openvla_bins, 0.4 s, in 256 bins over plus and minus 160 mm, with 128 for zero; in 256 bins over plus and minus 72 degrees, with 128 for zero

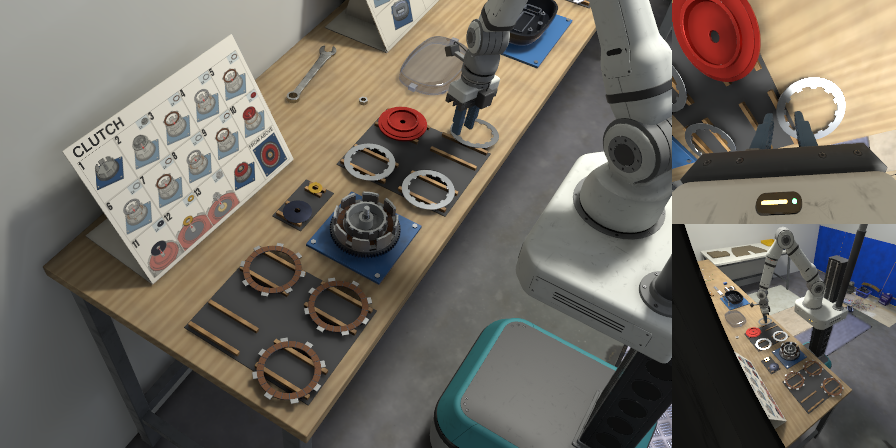R 283 -218 1575, -9 70 71, 79 -39 48, 30. Base. Camera 1118, 2 -63 -77

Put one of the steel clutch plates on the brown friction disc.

125 124 134 126 147 146 69 128 128 128
